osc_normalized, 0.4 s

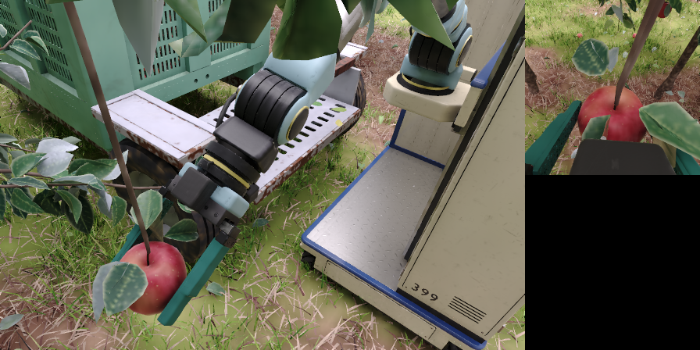R 1015 -159 739, 81 -4 -58, -4 -100 1, 80. Camera 1118 63 1082, -62 -46 -63, -62 78 6

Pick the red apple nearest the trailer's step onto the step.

[0.027, -0.003, -0.017, 0.000, 0.000, 0.000, -1.00]
